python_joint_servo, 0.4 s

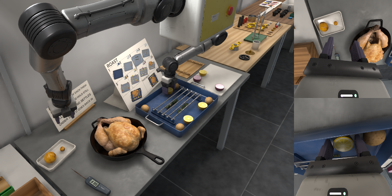R joints 11 33 -74 100 21 -72 68, 230 -140 36, 0 0 -100, 2 -100 0, 60. L joints 19 95 -77 112 48 -19 34, 266 534 230, 30 -6 -95, -22 -98 -1, 50. Torso joints 583. Base. Camera -490 858 875, 54 -60 -60, -74 -67 0
right.servo_j([0.195, 0.584, -1.289, 1.747, 0.363, -1.252, 1.181])
right.gripper.move(0.060)
left.servo_j([0.334, 1.662, -1.347, 1.959, 0.836, -0.334, 0.588])
left.gripper.move(0.050)
torso.move(0.583)
base.move(0.000, 0.000, 0.000)

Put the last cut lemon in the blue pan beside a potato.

right.servo_j([0.191, 0.767, -1.263, 1.986, 0.412, -1.315, 1.199])
left.servo_j([0.334, 1.662, -1.347, 1.959, 0.835, -0.334, 0.589])
